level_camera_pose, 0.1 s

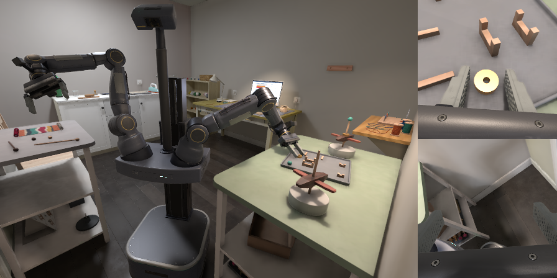R -585 123 697, 55 57 -61, -83 42 -36, 110. L 491 422 923, 38 56 -73, -89 0 -46, 42. Base. Camera 444, 1 35 94, 100 -1 0
R354531424555557439417542464110 L623606481538556427411500454042 B500500500

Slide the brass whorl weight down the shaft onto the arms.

L623606481537557427411500455002
